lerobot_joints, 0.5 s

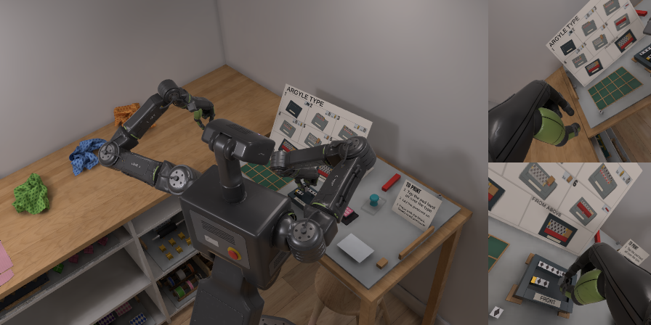R joints 103 1 -114 106 -114 88 -48, 426 30 104, 1 -1 -100, 92 -39 1, 1, tips 15 36 125, 16 58 126, 6 45 64, -10 42 57, -22 41 52. L joints 125 98 -89 122 -82 86 -169, 342 399 315, 0 -1 -100, -97 26 0, 6, tips 15 -32 124, 15 -61 125, 6 -44 74, -10 -41 66, -22 -39 60. Torso joints 456. Base. Camera -663 -673 1438, 55 50 -67, 59 -80 -11
{"right_j1.pos": 102.8, "right_j2.pos": 0.9, "right_j3.pos": -114.2, "right_j4.pos": 106.2, "right_j5.pos": -114.0, "right_j6.pos": 87.7, "right_j7.pos": -48.4, "right_grip.pos": 1, "right_thumb_x.pos": 15.3, "right_thumb_y.pos": 36.0, "right_thumb_z.pos": 124.6, "right_index_x.pos": 15.7, "right_index_y.pos": 58.5, "right_index_z.pos": 125.7, "right_middle_x.pos": 6.4, "right_middle_y.pos": 45.1, "right_middle_z.pos": 64.4, "right_ring_x.pos": -9.9, "right_ring_y.pos": 42.1, "right_ring_z.pos": 57.5, "right_little_x.pos": -21.8, "right_little_y.pos": 41.3, "right_little_z.pos": 52.3, "left_j1.pos": 125.3, "left_j2.pos": 98.2, "left_j3.pos": -89.4, "left_j4.pos": 121.7, "left_j5.pos": -81.7, "left_j6.pos": 86.0, "left_j7.pos": -169.0, "left_grip.pos": 6, "left_thumb_x.pos": 15.0, "left_thumb_y.pos": -31.7, "left_thumb_z.pos": 124.2, "left_index_x.pos": 15.4, "left_index_y.pos": -61.4, "left_index_z.pos": 125.3, "left_middle_x.pos": 6.4, "left_middle_y.pos": -43.8, "left_middle_z.pos": 74.4, "left_ring_x.pos": -10.2, "left_ring_y.pos": -40.6, "left_ring_z.pos": 65.5, "left_little_x.pos": -21.7, "left_little_y.pos": -39.1, "left_little_z.pos": 59.9, "t1.pos": 455.5, "forward.pos": 0.0, "left.pos": 0.0, "turn_left.pos": 0.0}

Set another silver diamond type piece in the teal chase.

{"right_j1.pos": 101.3, "right_j2.pos": 0.6, "right_j3.pos": -116.5, "right_j4.pos": 107.3, "right_j5.pos": -119.4, "right_j6.pos": 83.0, "right_j7.pos": -51.7, "right_grip.pos": 0, "right_thumb_x.pos": 16.1, "right_thumb_y.pos": 44.9, "right_thumb_z.pos": 122.2, "right_index_x.pos": 16.8, "right_index_y.pos": 49.7, "right_index_z.pos": 122.8, "right_middle_x.pos": 6.4, "right_middle_y.pos": 45.0, "right_middle_z.pos": 64.2, "right_ring_x.pos": -10.0, "right_ring_y.pos": 41.5, "right_ring_z.pos": 58.0, "right_little_x.pos": -21.1, "right_little_y.pos": 40.5, "right_little_z.pos": 52.9, "left_j1.pos": 125.3, "left_j2.pos": 98.2, "left_j3.pos": -89.4, "left_j4.pos": 121.7, "left_j5.pos": -81.6, "left_j6.pos": 86.0, "left_j7.pos": -169.0, "left_grip.pos": 6, "left_thumb_x.pos": 14.8, "left_thumb_y.pos": -31.8, "left_thumb_z.pos": 124.2, "left_index_x.pos": 15.3, "left_index_y.pos": -61.3, "left_index_z.pos": 125.8, "left_middle_x.pos": 6.4, "left_middle_y.pos": -43.4, "left_middle_z.pos": 74.1, "left_ring_x.pos": -10.2, "left_ring_y.pos": -40.5, "left_ring_z.pos": 65.4, "left_little_x.pos": -21.2, "left_little_y.pos": -39.3, "left_little_z.pos": 59.3, "t1.pos": 455.5, "forward.pos": 0.0, "left.pos": 0.2, "turn_left.pos": 0.0}
